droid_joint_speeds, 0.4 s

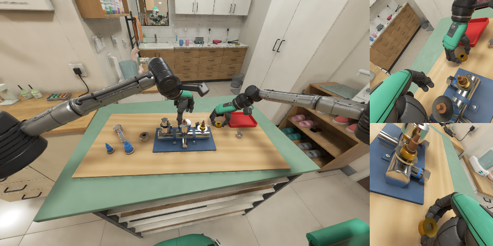R joints 98 58 -112 75 130 -47 -61, 569 -297 895, 2 0 -100, 51 86 1, 29, tips 14 25 124, 23 69 125, 6 69 125, -10 43 56, -22 42 51. L joints 87 17 -76 93 59 -73 40, 511 -99 1024, -1 0 -100, -81 58 0, 74, tips 15 -2 124, 24 -91 125, 6 -91 125, -10 -40 66, -21 -40 59. Torso joints 272. Base. Head -11 36. Camera 127 -17 1333, 73 -16 -67, -19 -98 2

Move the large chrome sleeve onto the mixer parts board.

[0.01, 0.01, -0.01, 0.02, -0.02, 0.03, 0.05, 0.67, -0.005, -0.047, 0.011, 0.000, 0.025, 0.006, 0.000, 0.026, 0.007, 0.000, 0.000, 0.000, 0.000, 0.000, 0.000, -0.19, 0.03, -0.11, 0.01, -0.19, 0.16, 0.03, 0.50, -0.001, -0.034, 0.000, 0.000, 0.036, 0.000, 0.000, 0.036, 0.000, 0.000, 0.000, 0.000, 0.000, 0.000, 0.000, 0.000, 0.000, 0.000, 0.000, 0.00, 0.00]
